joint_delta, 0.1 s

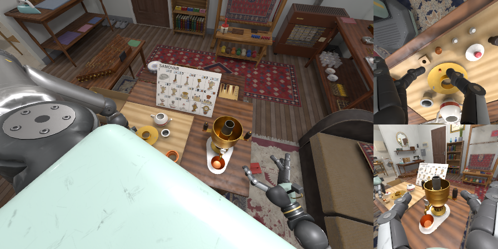R joints -28 30 -2 120 -37 12 108, 407 -95 310, 58 81 -8, 82 -58 1, 103, tips 0 -61 145, 23 102 130, 0 60 147, -23 102 129. L joints 69 90 -129 111 -32 -17 -5, 221 484 104, 0 -1 -100, 27 96 -1, 43, tips 0 31 145, 23 -100 131, 0 -29 147, -23 -103 129. Torso joints 901. Base. Head 35 58. Camera 104 38 872, 43 30 -85, 57 -82 0

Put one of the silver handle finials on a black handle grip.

R500500500500500500500501t500500500i500499500m500500500r500501499 L462510478439570548479501t500501500i500497497m500500500r500500500 B500500500
